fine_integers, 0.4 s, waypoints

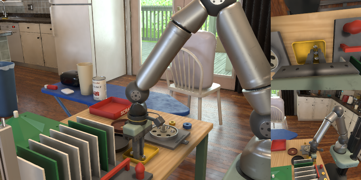R 421 117 22, 0 0 -100, 0 100 0, 15. Base. Camera -58 817 533, 54 -78 -32, -83 -56 -2
42065,11720,2215,-60,31367,-12,1465,0,0,0

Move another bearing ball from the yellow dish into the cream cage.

42304,10577,4987,-57,31362,-11,1166,0,64,0
